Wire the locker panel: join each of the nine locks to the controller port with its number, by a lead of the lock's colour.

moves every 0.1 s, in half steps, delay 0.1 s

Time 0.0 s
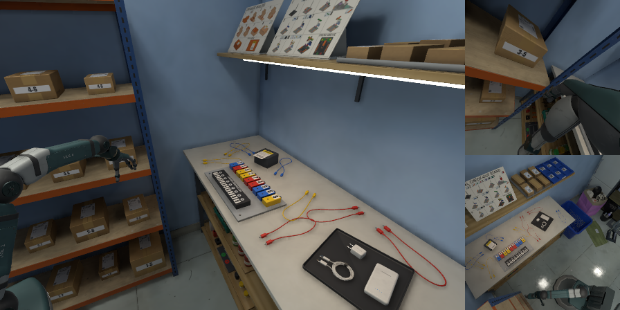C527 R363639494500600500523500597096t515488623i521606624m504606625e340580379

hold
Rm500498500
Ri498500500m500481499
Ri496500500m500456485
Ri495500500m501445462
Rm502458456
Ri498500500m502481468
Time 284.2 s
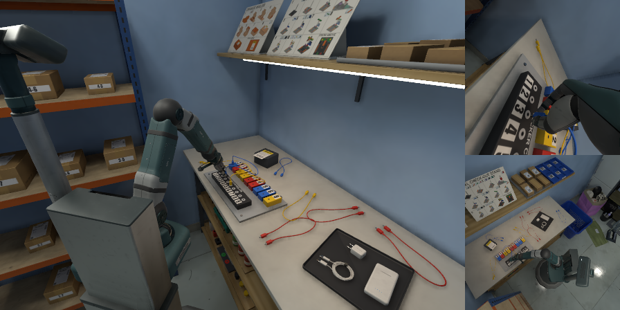C527 R483663527542591504490500600001t515537624i516560625m507545562e443550441

R503500501499512510500
R501500502501512509500
R501498502501512509500
R503498501501512509500
R503500501501510509500
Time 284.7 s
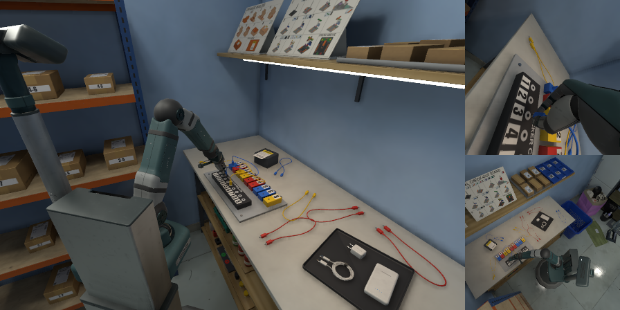C527 R483663527533594500501500600001t515537624i516560625m507545562e444550441

R503500501501510509500
R503498501501512509500
R503498501500510507500
R501500502500506504500
R501500502501504502500
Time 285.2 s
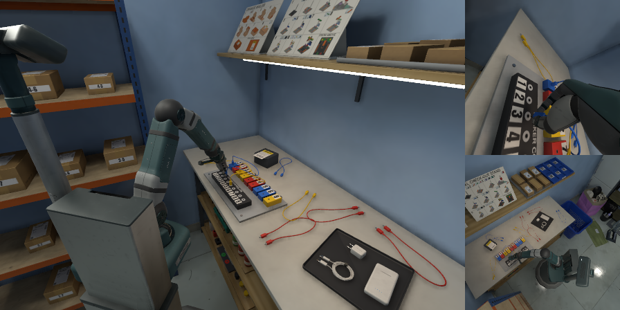C527 R484663527525597498511500599001t515537624i516560625m507545562e444550441

hold
hold
R500500500500500500500
R500502500
R501504502
Rt500507498m500500501
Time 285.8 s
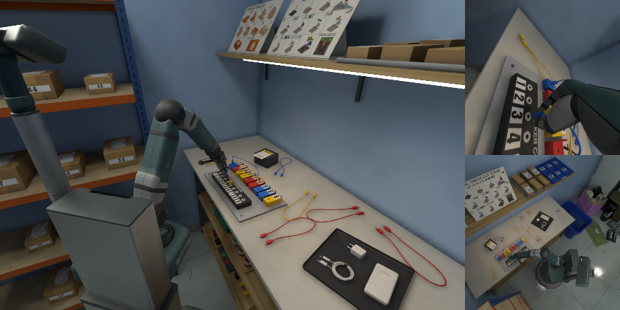C527 R484663527524597498513499599001t515537624i516560625m507545562e445550441

R501504502
R500508500
R500508500
R500508500
R499508498
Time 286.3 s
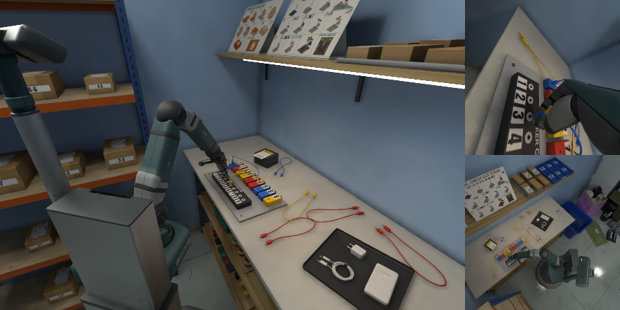C527 R484665528524597498513499599001t515537624i516560625m507545563e445551442

R497508499499498498500
R496510498501488490500t501508497i501491497
R493510497501480483500t502510497i502489497
R493508497501476478500t502512496i502488496
R493508497501474476500t502513496i502486496
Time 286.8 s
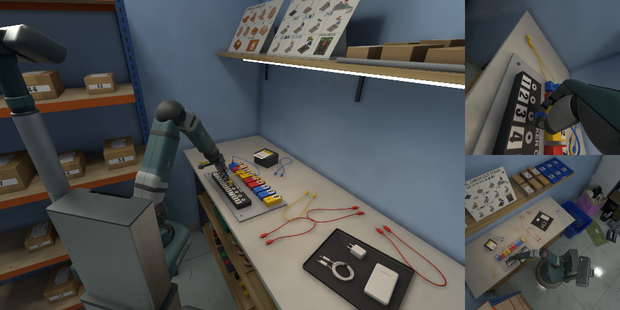C527 R483666527532595501502498600000t514537624i516560625m507545563e445551443

R492508495501474476500t503515495i503485494
R492508495501476478500t503516495i503484494
R492508498500484486500
R493506500
R493506497
